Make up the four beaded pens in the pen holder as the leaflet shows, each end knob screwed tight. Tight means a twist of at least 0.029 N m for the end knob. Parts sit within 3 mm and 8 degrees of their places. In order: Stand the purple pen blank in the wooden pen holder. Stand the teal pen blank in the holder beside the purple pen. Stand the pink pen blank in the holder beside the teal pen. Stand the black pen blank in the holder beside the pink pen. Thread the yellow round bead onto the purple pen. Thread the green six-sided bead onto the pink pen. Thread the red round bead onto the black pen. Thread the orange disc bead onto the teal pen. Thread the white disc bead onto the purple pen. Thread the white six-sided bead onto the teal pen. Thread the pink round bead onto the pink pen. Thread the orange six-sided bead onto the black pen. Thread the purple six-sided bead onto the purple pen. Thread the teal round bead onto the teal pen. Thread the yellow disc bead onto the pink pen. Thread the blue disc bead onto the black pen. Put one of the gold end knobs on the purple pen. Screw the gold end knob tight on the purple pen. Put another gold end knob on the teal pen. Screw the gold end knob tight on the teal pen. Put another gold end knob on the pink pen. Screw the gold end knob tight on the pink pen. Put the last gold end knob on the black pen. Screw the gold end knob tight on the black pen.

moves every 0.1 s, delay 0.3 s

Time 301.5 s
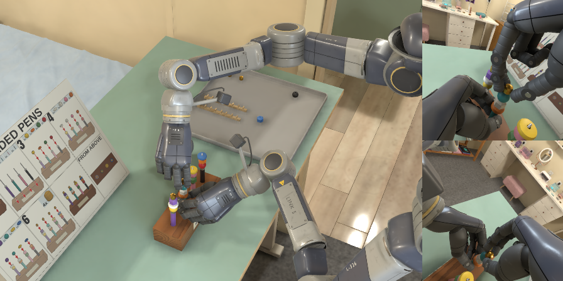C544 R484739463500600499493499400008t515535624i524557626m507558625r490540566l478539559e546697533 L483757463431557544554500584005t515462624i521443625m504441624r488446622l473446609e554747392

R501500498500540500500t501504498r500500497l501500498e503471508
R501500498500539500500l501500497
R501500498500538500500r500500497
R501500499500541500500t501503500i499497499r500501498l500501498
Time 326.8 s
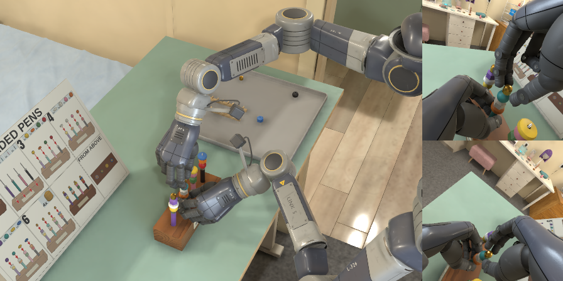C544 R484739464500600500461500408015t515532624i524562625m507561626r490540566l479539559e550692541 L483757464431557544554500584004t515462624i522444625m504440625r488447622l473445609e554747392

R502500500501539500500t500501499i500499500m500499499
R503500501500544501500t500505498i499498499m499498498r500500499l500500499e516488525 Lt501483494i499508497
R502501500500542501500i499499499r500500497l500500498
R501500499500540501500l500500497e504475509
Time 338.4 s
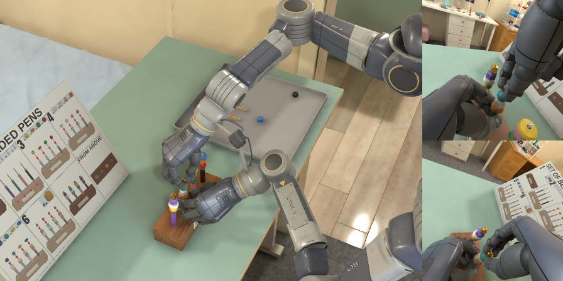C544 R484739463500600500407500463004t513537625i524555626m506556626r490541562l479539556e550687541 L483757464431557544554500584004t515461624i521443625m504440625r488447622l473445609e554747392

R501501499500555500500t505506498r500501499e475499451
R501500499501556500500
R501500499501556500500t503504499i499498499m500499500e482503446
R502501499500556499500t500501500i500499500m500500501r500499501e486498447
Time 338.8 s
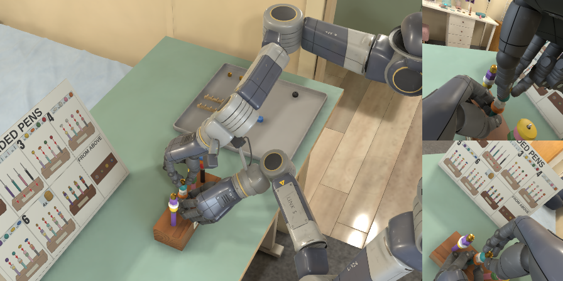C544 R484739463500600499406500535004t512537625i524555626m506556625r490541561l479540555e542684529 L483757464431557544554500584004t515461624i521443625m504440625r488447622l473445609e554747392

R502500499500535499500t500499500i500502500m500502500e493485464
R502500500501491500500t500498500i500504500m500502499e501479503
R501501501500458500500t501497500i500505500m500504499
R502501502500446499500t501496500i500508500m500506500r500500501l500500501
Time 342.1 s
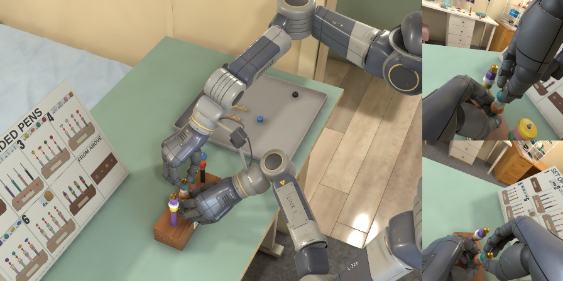C544 R484740463501600500410501457007t514534625i524556626m506557626r490540566l479539560e550682541 L483757464431557544554500584004t515461624i521444625m504441624r488447622l473445609e554747392

R501500499501548500500l500500497
R501500499501549500500r500500497e478499454
R501501498500549500500i500498500l500501498
R501501499500549499500r500501498e484505452
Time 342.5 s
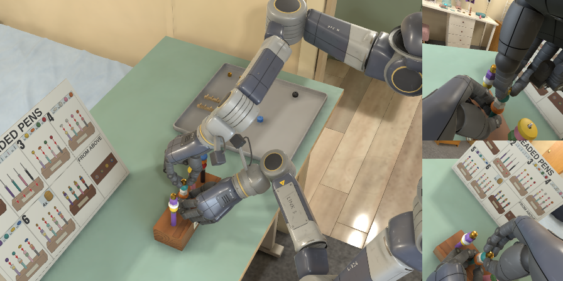C544 R484740463500600499402500521006t514535624i524556625m507557626r490540564l479539558e543679531 L483757464431557544554500584004t515461624i521444625m504441624r488447622l473445609e554747392

R502500499501540499500
R503500499501521499500
R502501500t505505499i499499499l500500499
R502501501
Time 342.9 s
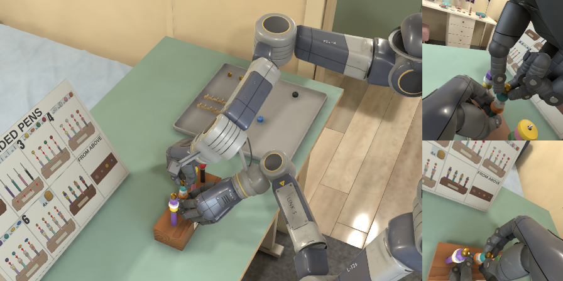C544 R484740462500600499441500580005t512535624i524555625m507555625r490541561l479540556e535680513 L483757463431557544554500584004t515461624i521444625m504441624r488447622l473445609e554747392

hold
hold
R501501500500515500500
R501501500500527500500e496500475
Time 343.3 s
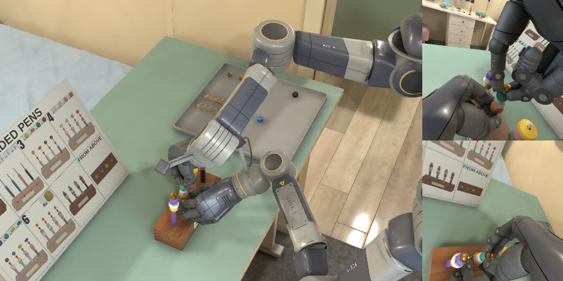C544 R484739463500600500450500586006t514535624i524557625m507555625r491541561l479540555e534681508 L483757463431557544554500584004t515461624i521444625m504440625r488447622l473445609e554748392

R501501499500520500500i500497499m499500500
hold
hold
hold
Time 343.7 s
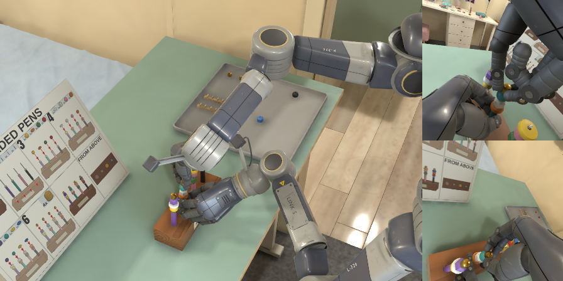C544 R484740462500600500471501596005t514536624i524557625m507554625r491541561l478540555e533682503 L483757463431557544554500584004t515461624i521444625m504440625r488447622l473445609e554747392

hold
R501500500
hold
R500500501t501504499i499496499m501499500 Lt502485494
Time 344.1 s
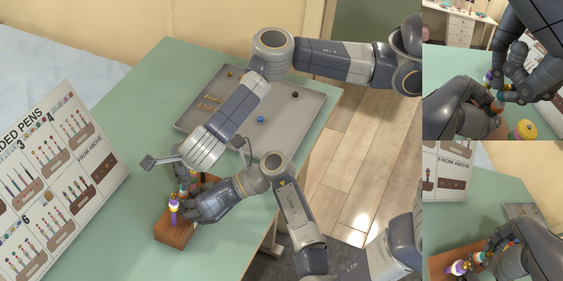C544 R484740463500600499474501596005t515536624i524557625m506554625r491541561l479540555e533682501 L483757464431557544554500584004t515461624i521444625m504440625r488447622l473445609e554747392

hold
hold
hold
R501500500500481500500t500504499i499498500
R501500500500461500500t500501500i500499500m500499500e506490533
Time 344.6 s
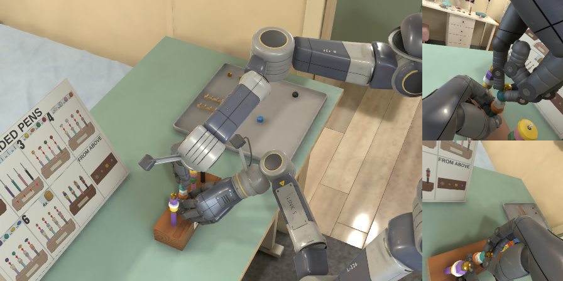C544 R484740463500600499474501596005t515535624i524556625m506554625r491541561l479540555e533682501 L483757463431557544554500584004t515461624i521444625m504440624r488447622l473445609e554747392

R502500501500453500500t500499500i500501500m500501500
R502501501500453501500t500498500i500502499m500503500e512491541
R502501500500453501500t500497499i500503499m500505500
R501500499500453500500t500496500i500505500m500505500e518496542
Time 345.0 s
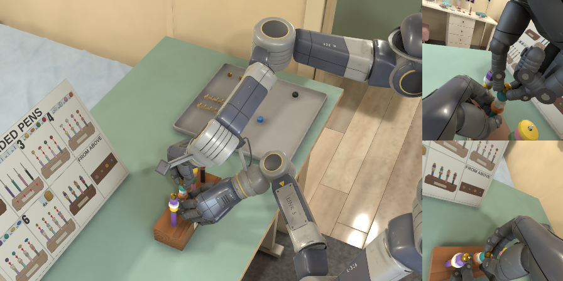C544 R484739463501600500440501580006t515534625i524557626m506554625r491541561l479540555e534680508 L483757463431557544554500584004t516461624i521444625m504441624r488447622l473445609e554747392

R501500499499453500500i500505501m500508500r500500502l500500502
R501500500499454500500t500498500m500506500l500499503e521501536
R501500500499456500500i500502500l500499504
R501500500499459500500r499500502e515502521
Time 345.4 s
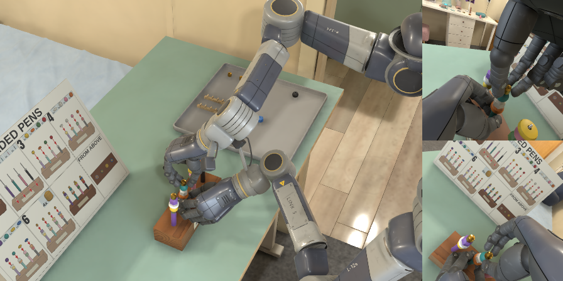C544 R484739463500600501402500521014t515531624i524561625m507559625r491541561l478540555e541677526 L483757463431557544554500584004t516461624i521444625m504441624r488447622l473445609e554747392

R500500499499472500500
R500500499499488501500r500500502
Rl501500501
hold
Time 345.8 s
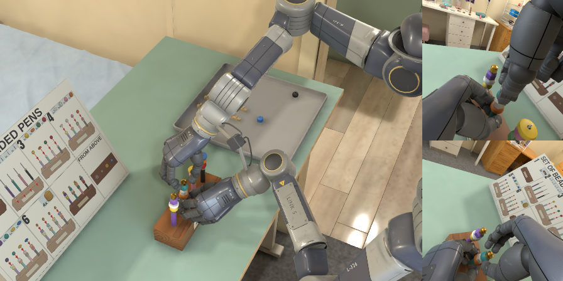C544 R484739463500600501409500460019t515530624i524563625m507564625r490541564l478539559e549678539 L483757464431557544554500584004t515461624i521444625m504441624r488447622l473445609e554747392

Rr500499501
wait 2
R502501499500500499500
Lt500485495
hold
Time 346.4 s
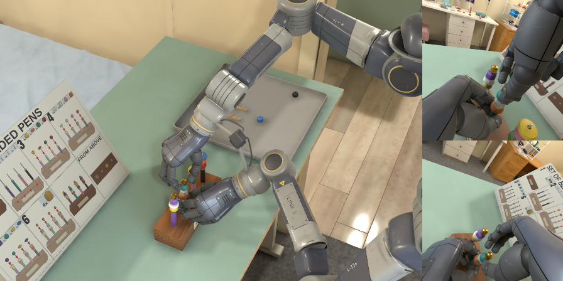C544 R484739463500600500411500455019t515530624i524563625m507564625r490540566l479539560e550679541 L483757464431557544554500584004t516461624i521444625m504441624r488447622l473445609e554747392

hold
R501500500
R501500501501500501500t500504500i500497500m500496500
Ri500496500m500495500
Rt500504500i500496500m500495500
Rt500504500i500496500m500495500
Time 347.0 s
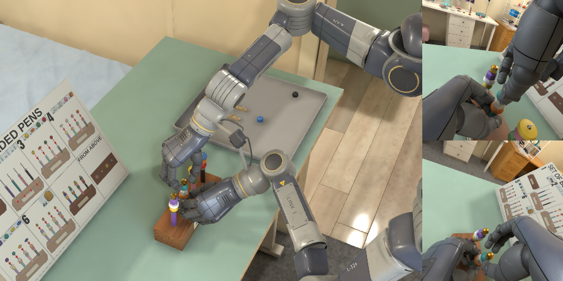C544 R484740463501600500411500455019t515530624i524563625m507564625r490540566l479539560e550679541 L483757464431557544554500584004t515462624i521444625m504441624r488447622l473445609e554747392

Rt500504500i500496500m500495500
Rt500504500i500495500m500495500
Rt500499500i500495500m500494500
Rt500503499i499499500m500498499
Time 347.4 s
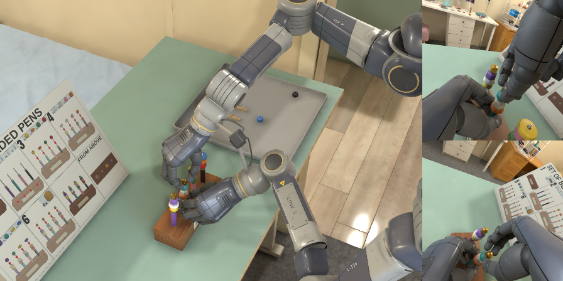C544 R484739463500600501411500455010t515534624i524559625m507558625r490540566l479539560e550679541 L483757464431557544554500584004t515461624i521444625m504441624r488447622l473445609e554747392

Rt500509497i499498499m499497498r500500499l500501498
Rt501516495i498496498m499496497r500500497l500500497
R502501499500503500500t501516495i499494498m499494497l501500497
R501501500500517500500i498493497m500493497r500500497l501500497
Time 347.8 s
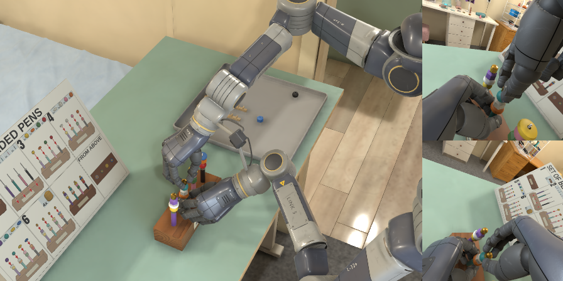C544 R484739463500600500411500455006t515534625i525556626m507555626r490540566l479539560e550679541 L483757464431557544554500584004t515462624i521444625m504441624r488447622l473445609e554747392

R501500500500531500500t501511496m500494497r500500497e489489484
R501500499500538500500t501510497i499494498m500495498l500500498
R501500498500539500500i499495498r500500497l500500498e482490470
R501500499501540500500t503513496i499495498m499494497l500500498
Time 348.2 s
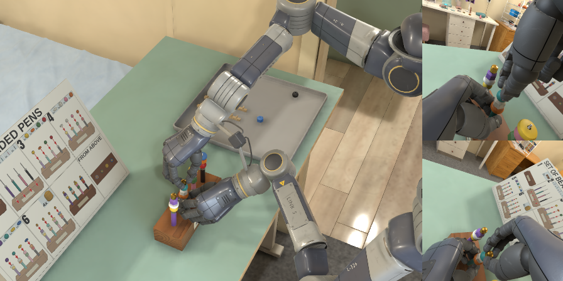C544 R484740463500600500407500464003t515537624i524556626m506555625r490540563l479539557e549678540 L483757463431557544554500584004t515461624i521444625m504441624r488447622l473445609e554747392

R501500499501540500500t505514495m499492496r500501497l500501498
R501500499500540500500l500501498e483503463
R501500499500539500500i498495498
R501500499501539500500i498493498r499501498l500501499e488504464
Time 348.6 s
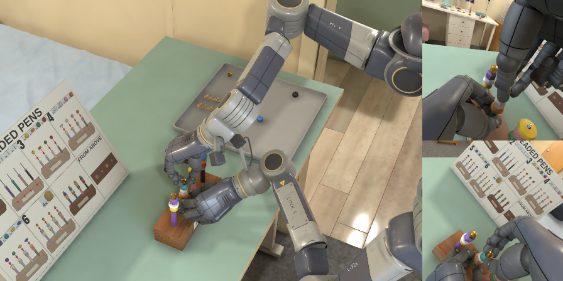C544 R484740463500600500401500514004t513537624i524555625m506556626r490540560l479539554e542674528 L483757464431557544554500584004t515462624i521444625m504441624r488447622l473445609e554747392

R501500499501540500500t505510497i498494498m500495498l500501499
R501500499501540500500t505508498i499495498m501496498
R502500500500536500500r500502499l500501499e494507468
R502500500500522500500t506509497
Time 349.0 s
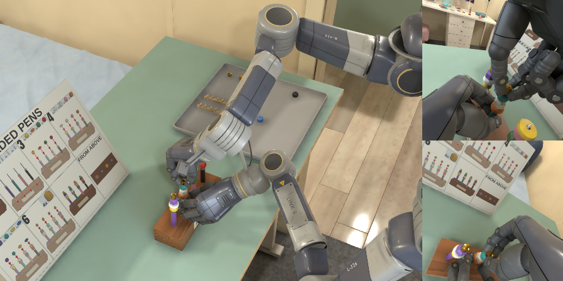C544 R484740463500600500431500572002t513538624i524556625m505554625r490541557l479541552e536676513 L483757464431557544554500584004t515462624i521444625m504441624r488447622l473445609e554747392

R501500500500508500500
hold
Rt506511497m499495498 Lt502484494i499507497
Rt506513496i498494498m499494497
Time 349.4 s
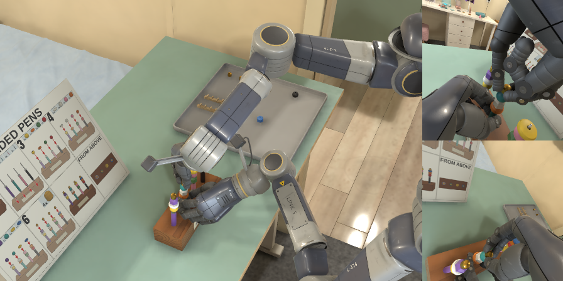C544 R484740462500600500473500596003t513537624i524555625m507555625r490543556l478542551e533679501 L483757464431557544554500584004t514461624i521445624m504440625r488447622l473445609e554747392

Rt506514496m499493497
hold
R500499501i498493498
Rt507513495m500494497
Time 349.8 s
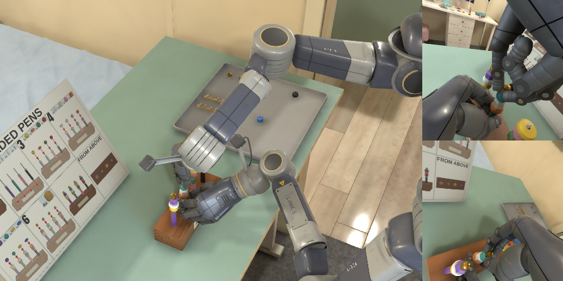C544 R484740463500600500474500597003t513537624i524555625m506554625r490543556l478542551e533679501 L483757464431557544554500584004t514461624i521445624m504440625r488447622l473445609e554747392

Lt503485494r500502499
hold
hold
R501499500500479500500t504507498i499497499m500497499
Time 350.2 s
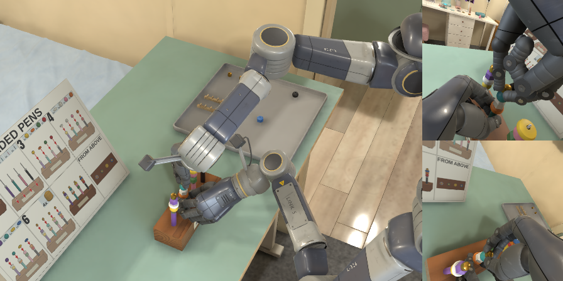C544 R484739463500600500474500597002t513538624i524555625m506554625r490543556l478542551e533679501 L483757464431557544554500584004t514461624i521445624m504440625r488447622l473445609e554747392

R501499500500458500500t500500501i500501500m500500501e507488536
R502499501500450500500t499499500i500501500m500502500
R502500501500449500500t499498500i500503500m500504500e514489545
R502500500500448500500t499498499i500504500m500505500
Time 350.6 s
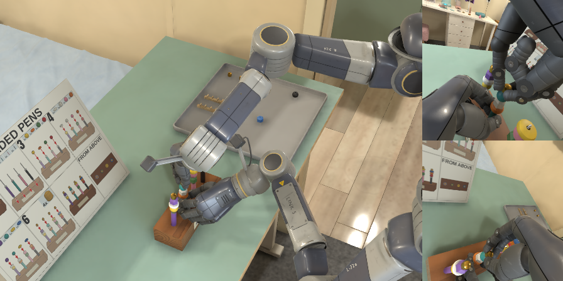C544 R484739462500600500462500593002t514537624i524555625m506554625r490543556l478542551e533679504 L483757463431557544554500584004t515461624i521445624m504441625r488448621l473445609e554747392

R502500500500452500500t500495499i500507500m500509500r500499502l500499501e519496543
R502500499499470501500t500495499m500507500r500497503l501497503
R502500499499489501500t501497500r500498506l500499504
Rr500499504l500499503
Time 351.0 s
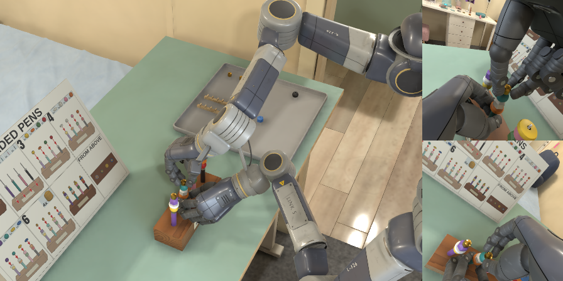C544 R484739463501600501409500542009t514533625i524558625m506557625r490543556l478542551e539674523 L483757463431557544554500584004t516461624i521445624m504441624r488448621l473445609e554747392

R501501498r500500503l501499506
Rr500500502
Rr500500502
Rr500500502
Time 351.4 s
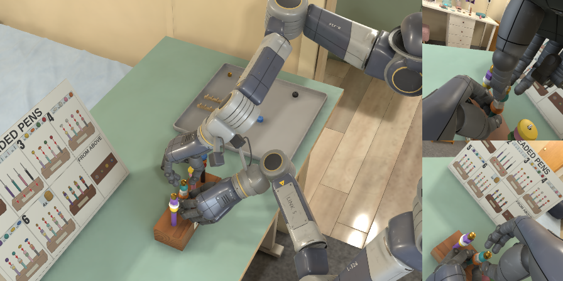C544 R484739463500600500401500516020t514529624i524564625m506564625r490540561l478540554e543674530 L483757463431557544554500584004t516461624i521445624m504441624r488448621l473445609e554747392

R502501499r500500502
Rr500500502
Rr500500502
hold
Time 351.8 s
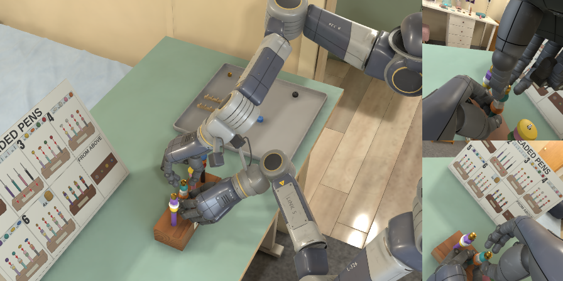C544 R484739463500600500401500516019t515529624i524564625m506564625r490540563l479539559e543674529 L483757463431557544554500584004t516461624i521445624m504441624r488448621l473445609e554747392

hold
R501501500
Rt500504500i499496500m500496500
Rt500505500i499495500m500495500
R501500500i500495500
Rt500504500i500494500m500495500
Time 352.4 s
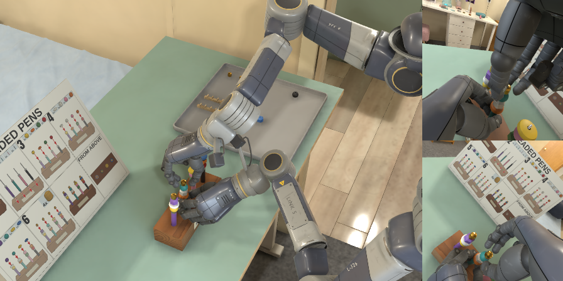C544 R484740463500600500401500516019t515529624i524564625m506564625r490540566l479539559e543674529 L483757463431557544554500584004t516461624i521445624m504441624r488448621l473445609e554747392

Rt500504500i500495500m500495500
Rt500504500i500494500m500495500 Lt501485495i499506498
Rt500499500i500499499m500495500
Rt501503499i499497499m500499499
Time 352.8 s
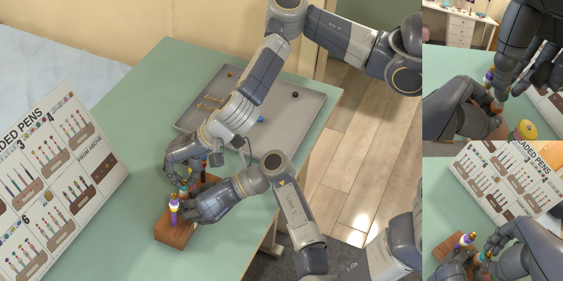C544 R484739463500600500401500516008t515534624i524558626m506558625r490540566l479539559e543674530 L483757463431557544554500584004t516461624i521445624m504441624r488448621l473445609e554747392

Rt501508497i499495498m500498498r500500499l500500499
Rt502514496i498492498m500497498r500500497l500500498
R501500499500502500500t501512497i499493498m500496498l501500497
R501500499500515500500r500500497
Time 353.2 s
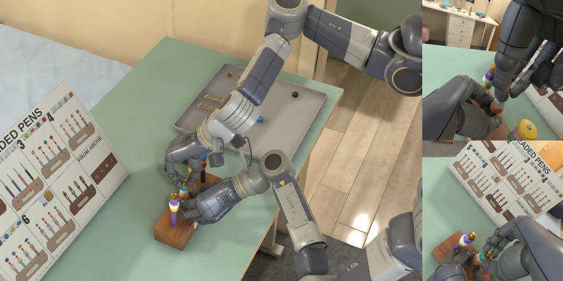C544 R484739463500600500401500516006t515534625i524556626m506554625r490540566l479539559e543674530 L483757463431557544554500584004t515461624i520444625m504441624r488448621l473445609e554747392

R501500499500530500500r500500497l501501497e487499473
R501500499500537500500t502511496i498493497
R501500499500538500500t503512496m500496498r500500497l500500498
R501500500500538500500t504513495i497492497m500495497r500500497l500500498e488505464
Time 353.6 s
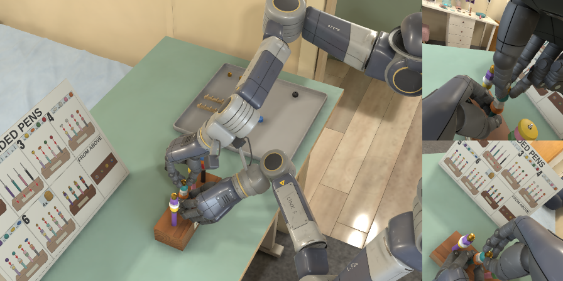C544 R484740463500600500405500531003t514537624i525555626m506554625r490540562l480539557e541675527 L483757464431557544554500584004t515461624i520444625m504441624r488448621l473445609e554747392

R501500500501538499500t505512497i498493498m500495498l500500498
R501500500501538500500t505509497i498494498m500497498r500501497l500501498
R501500500500536500500t506509497e494507468
R501500500500522500500t507510497i498496498m499495498l500501499
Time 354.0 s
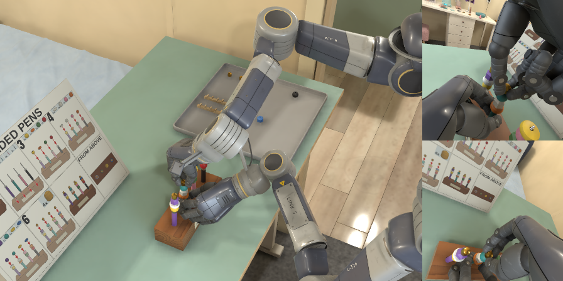C544 R484740463500600499437500578002t511537624i524555626m506554625r490540559l479539554e536676513 L483757464431557544554500584004t515461624i520444625m504441624r488448621l473445609e554747392

Ri499497499r499501499l500501499
R502500501500501500500
Rt508512496i499496498m500494497r499501499l500501499
R501500500t506510498m500496498 Lt501489496i500505498m500507497
